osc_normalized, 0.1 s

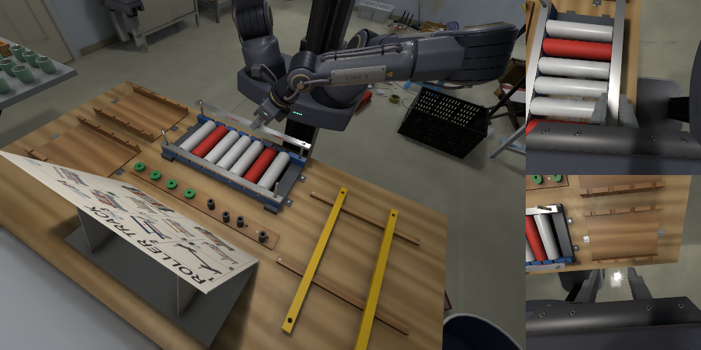R 423 -383 1062, 0 0 -100, 3 -100 0, 45. L 373 3 908, 1 -50 -87, -100 -3 0, 17. Camera 878 279 1372, -57 -27 -77, -50 86 7

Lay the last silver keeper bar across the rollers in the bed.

[0.000, 0.000, 0.000, 0.000, 0.000, 0.000, 0.18, 0.000, -0.001, -0.002, 0.000, 0.000, 0.000, 0.99]
